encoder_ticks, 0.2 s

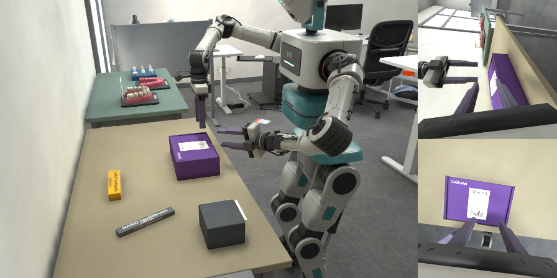R joints 110 16 -116 86 -69 72 59, 487 -59 962, 0 1 -100, 6 -100 -1, 71. L joints 59 55 -115 128 118 42 37, 414 38 927, 69 -70 -16, -24 -2 -97, 50. Torso joints 386. Base. Camera 640 1265 1482, -13 -90 -41, -99 15 -3
3295,2229,733,3030,1265,2867,2722,71,2721,2679,745,3500,3393,2531,2467,50,386,0,0,2048

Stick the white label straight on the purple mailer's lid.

3311,2252,740,3025,1276,2891,2695,70,2731,2725,748,3521,3371,2506,2488,50,386,0,0,2048
